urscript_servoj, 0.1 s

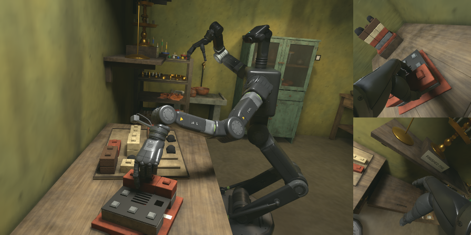R joints 118 42 -63 109 -92 111 -115, 406 -162 1240, 0 0 -100, 100 0 0, 96, tips 15 -12 123, 21 106 124, 4 106 125, -13 107 122, -28 104 102. L joints 37 54 12 57 8 -82 48, 410 774 889, 3 0 -100, -9 -100 0, 37, tips 15 -11 125, 15 -81 126, 6 -44 63, -10 -43 56, -22 -42 51. Torso joints 272. Base. Camera 185 1391 1324, 19 -93 -31, -97 -23 8
servoj([2.0649, 0.7251, -1.0967, 1.9063, -1.6131, 1.9367, -2.0050]) # right
rq_move(0) # right
set_thumb([0.015, -0.012, 0.123]) # right
set_index([0.021, 0.106, 0.124]) # right
set_middle([0.004, 0.106, 0.125]) # right
set_ring([-0.013, 0.107, 0.122]) # right
set_little([-0.028, 0.104, 0.102]) # right
servoj([0.6538, 0.9502, 0.2101, 0.9877, 0.1413, -1.4302, 0.8305]) # left
rq_move(157) # left
set_thumb([0.015, -0.011, 0.125]) # left
set_index([0.015, -0.081, 0.126]) # left
set_middle([0.006, -0.044, 0.063]) # left
set_ring([-0.010, -0.043, 0.056]) # left
set_little([-0.022, -0.042, 0.051]) # left
set_torso([0.272])
set_base([0.000, 0.000, 0.0000])

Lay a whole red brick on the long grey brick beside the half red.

servoj([0.6673, 0.9564, 0.2068, 0.9959, 0.1424, -1.4491, 0.8240]) # left
rq_move(150) # left
set_thumb([0.016, -0.009, 0.125]) # left
set_index([0.015, -0.083, 0.126]) # left
set_middle([0.006, -0.045, 0.063]) # left
set_base([0.000, 0.000, -0.0001])
